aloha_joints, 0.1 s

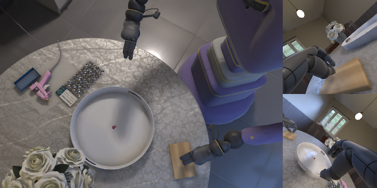R joints 90 16 -117 69 -144 -8 -123, 609 25 202, 24 43 -87, 44 75 49, 50, tips 17 8 106, 26 73 106, 7 73 106. L joints -5 38 -7 90 -43 -18 85, 495 459 47, 58 13 -81, -78 -19 -59, 2, tips 17 -31 106, 26 -48 107, 7 -48 107. Torso joints 380. Camera 678 461 1057, -7 -29 -95, -97 24 0
[-0.090, 0.656, -0.123, 1.566, -0.748, -0.319, 1.479, 0.02, 0.017, -0.031, 0.106, 0.026, -0.048, 0.107, 0.007, -0.048, 0.107, 1.570, 0.287, -2.039, 1.206, -2.507, -0.145, -2.150, 0.60, 0.017, 0.008, 0.106, 0.026, 0.073, 0.106, 0.007, 0.073, 0.106, 0.380]

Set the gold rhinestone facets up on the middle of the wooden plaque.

[-0.088, 0.655, -0.121, 1.560, -0.749, -0.315, 1.479, 0.01, 0.017, -0.031, 0.106, 0.026, -0.048, 0.107, 0.007, -0.048, 0.107, 1.571, 0.287, -2.039, 1.206, -2.507, -0.145, -2.150, 0.60, 0.017, 0.008, 0.106, 0.026, 0.073, 0.107, 0.007, 0.072, 0.107, 0.380]
